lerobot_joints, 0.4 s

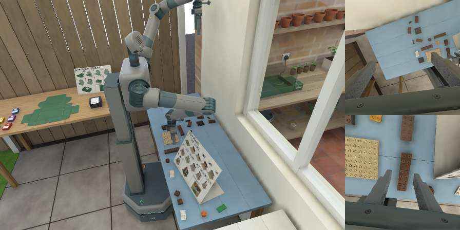R joints 78 3 -143 130 -139 62 -42, 260 -63 111, 0 0 -100, 14 -99 0, 50. L joints 156 42 -135 78 131 -107 23, 533 413 817, 0 0 -100, 0 -100 0, 128. Torso joints 889. Base. Camera 238 -1368 1358, 2 80 -60, 99 -7 -7
{"right_j1.pos": 77.8, "right_j2.pos": 3.1, "right_j3.pos": -142.9, "right_j4.pos": 130.4, "right_j5.pos": -139.3, "right_j6.pos": 62.5, "right_j7.pos": -41.5, "right_grip.pos": 39, "left_j1.pos": 156.0, "left_j2.pos": 42.2, "left_j3.pos": -134.6, "left_j4.pos": 77.5, "left_j5.pos": 131.1, "left_j6.pos": -107.0, "left_j7.pos": 22.8, "left_grip.pos": 100, "t1.pos": 888.7, "forward.pos": 0.0, "left.pos": 0.0, "turn_left.pos": 0.0}

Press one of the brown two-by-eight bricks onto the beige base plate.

{"right_j1.pos": 65.8, "right_j2.pos": 9.6, "right_j3.pos": -139.2, "right_j4.pos": 124.6, "right_j5.pos": -144.0, "right_j6.pos": 67.9, "right_j7.pos": -50.6, "right_grip.pos": 39, "left_j1.pos": 155.9, "left_j2.pos": 42.4, "left_j3.pos": -134.6, "left_j4.pos": 77.6, "left_j5.pos": 131.0, "left_j6.pos": -106.9, "left_j7.pos": 22.7, "left_grip.pos": 100, "t1.pos": 889.7, "forward.pos": 0.0, "left.pos": -0.1, "turn_left.pos": 0.0}
